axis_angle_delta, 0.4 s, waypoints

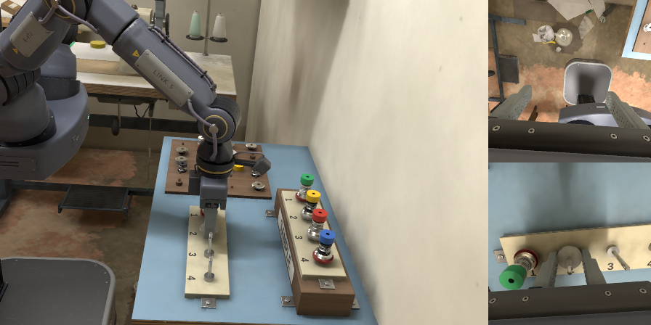R 494 -448 882, 0 0 -100, -2 -100 0, 35. L 356 206 1124, 0 0 -100, 0 -100 0, 110. Base. Camera 430 -1270 1451, 13 88 -46, 99 -9 11

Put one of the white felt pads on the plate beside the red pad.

right position: 0.0 0.0 -0.4; rotation: 0.08 -0.31 -0.95 0.4; gripper: 2.8
left position: 0.0 0.1 0.0; rotation: -0.55 -0.83 -0.11 0.1
base: 0.0 0.0 0.0
